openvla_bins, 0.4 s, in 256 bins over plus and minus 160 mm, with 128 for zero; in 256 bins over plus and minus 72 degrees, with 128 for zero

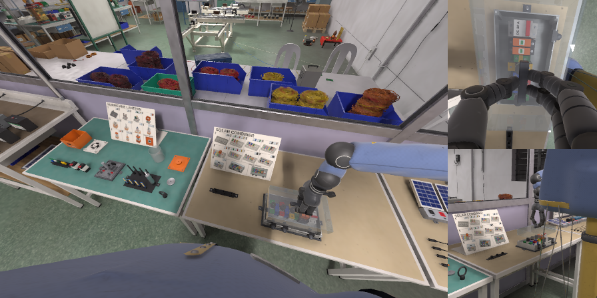R 376 272 733, 2 65 76, -23 74 -63, 9, tips 0 -15 176, 15 16 178, -15 16 178. Base. Camera 908, -1 -64 -77

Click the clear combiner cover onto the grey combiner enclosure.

129 137 137 127 127 129 0 128 128 128 128 128 128 128 128 128 128 128 128
